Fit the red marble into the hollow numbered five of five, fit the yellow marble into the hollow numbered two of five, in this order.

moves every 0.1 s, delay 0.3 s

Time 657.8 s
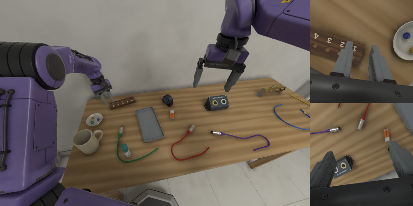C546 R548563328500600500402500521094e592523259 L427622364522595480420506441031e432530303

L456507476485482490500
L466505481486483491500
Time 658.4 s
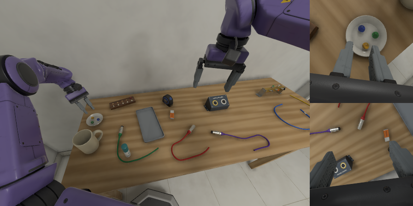C546 R548563328500600500402500521094e593523259 L406625352544584468440501420031e413539303

hold
hold
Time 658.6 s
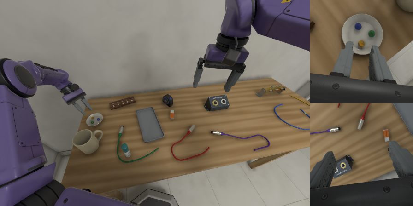C546 R548563328500600500402500521094e593523259 L405625352547582467442500418031e411540303

L507511495500500500491
L513521491
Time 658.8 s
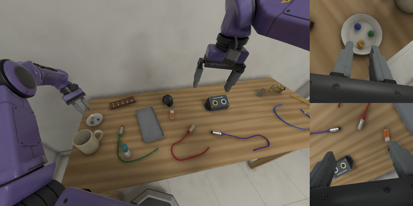C546 R548563328500600500402500521094e592523259 L404625352547582467442500418031e411540303

L515525489
L513522491e508500505
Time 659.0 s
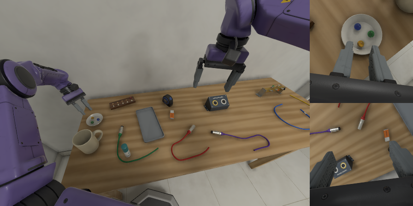C546 R548563328500600500402500521094e593523259 L405626351547582467442500418025e411540303

L509516494
L506511495
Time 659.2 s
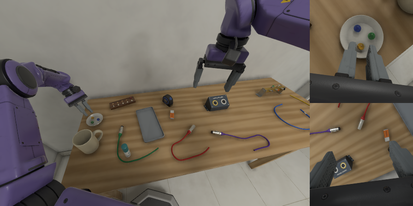C546 R548563328500600500402500521094e593523259 L407630350547582467442500418022e412540304

L504507497
hold
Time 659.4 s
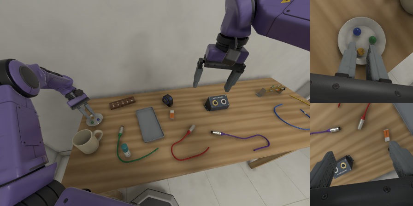C546 R548563328500600500402500521094e593523259 L409633348547582467442500418022e413540305

hold
hold
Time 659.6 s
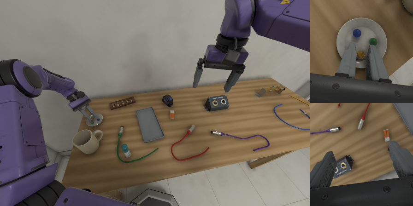C546 R548563328500600500402500521094e593523259 L410635348547582467442500418022e414540305

hold
L500500500500500500489
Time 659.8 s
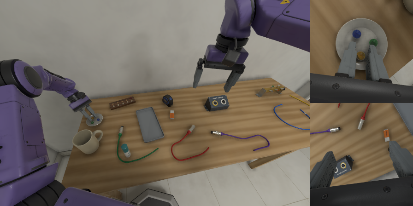C546 R548563328500600500402500521094e593523259 L410635348547582467442500418022e414540305

hold
hold
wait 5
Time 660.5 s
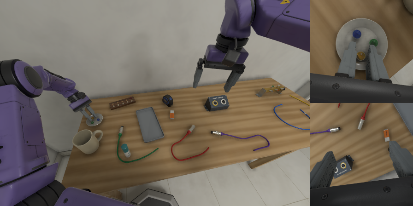C546 R548563328500600500402500521094e593523259 L410635348547582467442500418019e414540305

L500499500500500500495
hold
